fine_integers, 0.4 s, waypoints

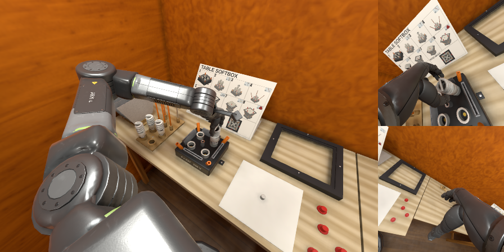R 391 -256 1212, 0 0 -100, 100 0 0, 96, tips 15 -12 123, 21 106 124, 4 106 125, -13 107 122, -28 104 102. L 445 312 950, 0 0 -100, -96 -27 0, 49, tips 15 -15 124, 24 -79 125, 6 -79 126, -10 -41 66, -22 -39 59. Base. Head 46 42. Camera 65 61 1397, 49 53 -69, 72 -69 -2
39133,-25629,121223,-22198,-22180,17,9600,1494,-1202,12307,2112,10564,12424,394,10632,12533,-1255,10667,12163,-2815,10435,10223,44518,31241,95027,24975,-19032,7,4888,1531,-1486,12428,2374,-7859,12536,624,-7890,12553,-966,-4056,6573,-2154,-3903,5917,0,0,0,8102,7402

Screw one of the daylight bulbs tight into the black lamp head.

39260,-25647,121197,-22203,-22197,4,9600,1492,-1200,12307,2113,10562,12425,393,10631,12533,-1256,10666,12164,-2815,10434,10224,44661,31156,95088,30192,-8836,20,4996,1547,-1495,12430,2372,-7866,12534,622,-7896,12549,-968,-4059,6588,-2136,-3903,5920,12,-68,-3,8096,7402
